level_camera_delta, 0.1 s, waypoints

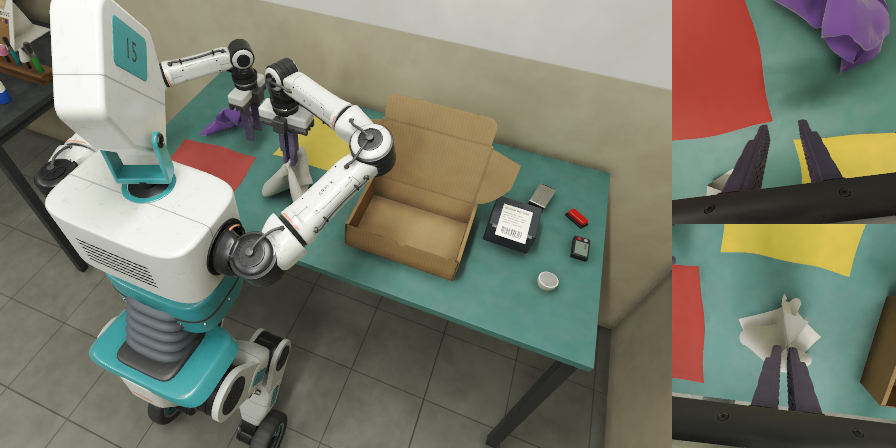R -117 865 930, 0 100 0, 92 0 -39, 9. L -246 930 1124, 0 100 0, 39 0 92, 39. Base. Camera 1018, 0 77 63, 100 -1 0

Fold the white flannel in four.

R500500499500501500496 L500501499499500500500 B500500500
